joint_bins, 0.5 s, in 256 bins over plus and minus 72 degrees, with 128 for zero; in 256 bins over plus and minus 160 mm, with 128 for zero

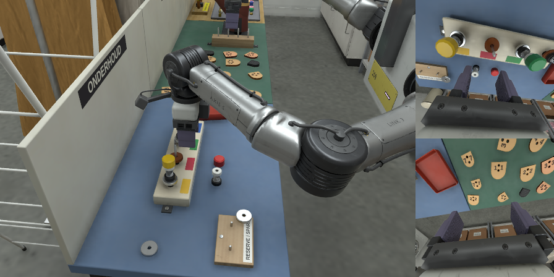R joints 112 43 -93 95 -73 100 -126, 529 -227 242, 0 0 -100, 0 -100 0, 94. L joints 90 41 -79 83 89 -101 41, 602 273 132, 0 0 -100, 0 -100 0, 49. Torso joints 180. Camera 496 900 608, 8 -79 -61, -99 -10 1

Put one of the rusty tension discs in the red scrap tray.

127 128 128 129 127 127 128 255 121 121 126 115 122 136 121 134 132
